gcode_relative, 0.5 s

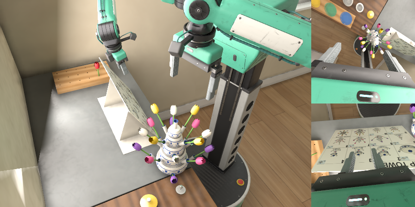R 378 -334 1100, -23 6 -97, 21 98 1, 42. L 541 178 1419, 1 -1 -100, 0 -100 1, 110. Base. Camera 988 508 1862, -51 -52 -69, -73 69 2

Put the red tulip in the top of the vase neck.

T1 G91 G1 X-37.6 Y-109.9 Z-10.4 A-0.2 B4.8 C-3.3 S42.1
T2 G91 G1 X0.0 Y-0.4 Z0.1
